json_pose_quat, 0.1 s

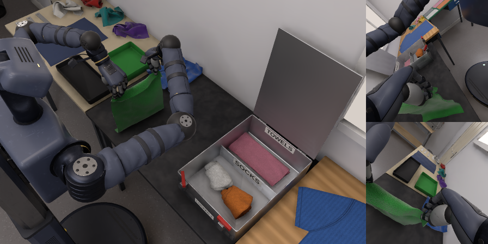R 568 104 1075, 0 0 -100, 11 99 1, 0, tips 16 38 126, 20 54 126, 4 52 126, -12 47 122, -28 49 109. L 372 108 1074, 0 0 -100, -6 100 0, 0, tips 13 -38 124, 21 -50 126, 5 -50 126, -12 -47 122, -27 -49 109. Base. Camera -38 -738 2062, 41 45 -79, 73 -68 -1
{"right": {"position": [0.568, 0.104, 1.075], "rotation": [0.001, 0.055, 0.999, 0.002], "gripper": 0.000, "thumb": [0.016, 0.038, 0.126], "index": [0.020, 0.054, 0.126], "middle": [0.004, 0.052, 0.126], "ring": [-0.012, 0.047, 0.122], "little": [-0.028, 0.049, 0.109]}, "left": {"position": [0.372, 0.108, 1.074], "rotation": [0.001, 0.032, -0.999, 0.000], "gripper": 0.000, "thumb": [0.013, -0.038, 0.124], "index": [0.021, -0.050, 0.126], "middle": [0.005, -0.050, 0.126], "ring": [-0.012, -0.047, 0.122], "little": [-0.027, -0.049, 0.109]}, "base": [0.000, 0.000, 0.000]}

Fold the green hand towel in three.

{"right": {"position": [0.567, 0.074, 1.053], "rotation": [0.000, 0.054, 0.999, 0.002], "thumb": [0.020, 0.074, 0.108], "index": [0.019, 0.034, 0.117], "middle": [0.005, 0.042, 0.121]}, "left": {"position": [0.372, 0.078, 1.052], "rotation": [0.000, 0.033, -0.999, 0.001], "thumb": [0.018, -0.070, 0.109], "index": [0.019, -0.032, 0.116], "middle": [0.005, -0.041, 0.120]}}
